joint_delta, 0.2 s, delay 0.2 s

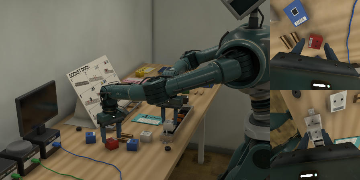R joints 68 3 -89 95 -112 92 1, 353 72 80, 0 -1 -100, 100 0 0, 43. L joints 75 35 -91 67 82 -76 3, 558 252 49, 0 0 -100, 50 87 0, 66. Torso joints 429. Base. Camera -93 1558 757, 36 -88 -32, -93 -37 -2

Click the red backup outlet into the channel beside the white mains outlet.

R491500490492490488496490 L491494500489497509491500 B500500500
